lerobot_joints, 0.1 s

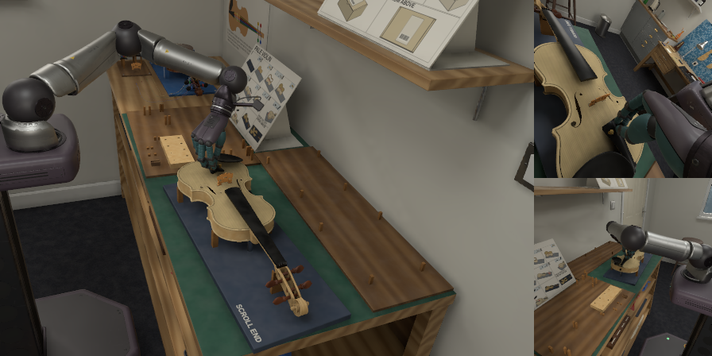R joints -37 75 -80 86 38 87 102, 491 -129 136, 2 -1 -100, -81 -58 -1, 0, tips 13 38 125, 24 51 125, 6 55 125, -10 42 60, -21 41 54. Torso joints 708. Base. Camera 150 -1195 775, 37 77 -52, 92 -39 8
{"j1.pos": -36.6, "j2.pos": 74.8, "j3.pos": -80.4, "j4.pos": 85.8, "j5.pos": 37.8, "j6.pos": 87.3, "j7.pos": 101.7, "grip.pos": 0, "thumb_x.pos": 13.3, "thumb_y.pos": 38.1, "thumb_z.pos": 124.6, "index_x.pos": 23.5, "index_y.pos": 51.3, "index_z.pos": 124.6, "middle_x.pos": 6.1, "middle_y.pos": 54.8, "middle_z.pos": 124.9, "ring_x.pos": -9.6, "ring_y.pos": 41.6, "ring_z.pos": 59.6, "little_x.pos": -21.4, "little_y.pos": 40.6, "little_z.pos": 53.7, "t1.pos": 708.0, "forward.pos": 0.0, "left.pos": 0.0, "turn_left.pos": 0.0}

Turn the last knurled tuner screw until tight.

{"j1.pos": -35.6, "j2.pos": 75.1, "j3.pos": -80.1, "j4.pos": 84.6, "j5.pos": 37.7, "j6.pos": 89.3, "j7.pos": 102.8, "grip.pos": 14, "thumb_x.pos": 15.3, "thumb_y.pos": 32.1, "thumb_z.pos": 124.6, "index_x.pos": 23.5, "index_y.pos": 61.3, "index_z.pos": 125.6, "middle_x.pos": 6.2, "middle_y.pos": 60.5, "middle_z.pos": 125.0, "ring_x.pos": -9.7, "ring_y.pos": 40.6, "ring_z.pos": 64.6, "little_x.pos": -21.2, "little_y.pos": 39.7, "little_z.pos": 58.1, "t1.pos": 708.0, "forward.pos": 0.0, "left.pos": 0.0, "turn_left.pos": 0.0}
